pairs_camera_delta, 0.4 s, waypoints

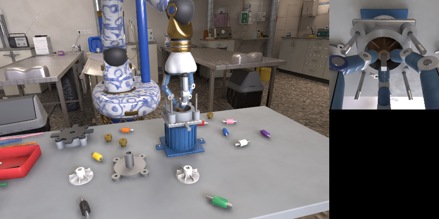R 48 -24 633, 3 93 36, 95 8 -29, 21, tips 0 -19 146, 16 9 147, -16 9 147. Base. Camera 1160, -3 -93 -36

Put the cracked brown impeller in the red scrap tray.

position x=+1 y=+16 z=+6 rotation rx=-0.2 ry=+0.0 rz=-0.1 grip=-18 thumb thumb_x=+0 thumb_y=+4 thumb_z=+0 index index_x=-5 index_y=-3 index_z=+0 middle middle_x=+5 middle_y=-2 middle_z=+0 | base forward=+0 left=+0 turn_left=+0.0
